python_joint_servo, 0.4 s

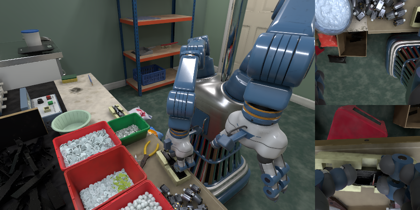R joints -42 90 -9 27 -7 78 -41, 507 240 39, -2 -3 -100, 11 99 -3, 24, tips 0 -24 108, 16 22 110, -15 22 110. L joints 18 30 -7 70 -16 73 70, 500 440 208, 0 0 -100, 0 -100 0, 115, tips 0 72 116, 15 -71 117, -15 -71 117. Torso joints 23. Camera 795 560 510, -47 -71 -52, -83 55 -1
right.servo_j([-0.726, 1.571, -0.157, 0.466, -0.117, 1.370, -0.711])
right.gripper.move(0.024)
right.move_thumb(0.000, -0.024, 0.108)
right.move_index(0.016, 0.022, 0.110)
right.move_middle(-0.015, 0.022, 0.110)
left.servo_j([0.310, 0.524, -0.118, 1.218, -0.274, 1.271, 1.227])
left.gripper.move(0.115)
left.move_thumb(0.000, 0.072, 0.116)
left.move_index(0.015, -0.071, 0.117)
left.move_middle(-0.015, -0.071, 0.117)
torso.move(0.023)

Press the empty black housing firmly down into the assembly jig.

right.servo_j([-0.726, 1.538, -0.157, 0.535, -0.117, 1.328, -0.709])
right.move_index(0.016, 0.023, 0.110)
right.move_middle(-0.015, 0.023, 0.110)
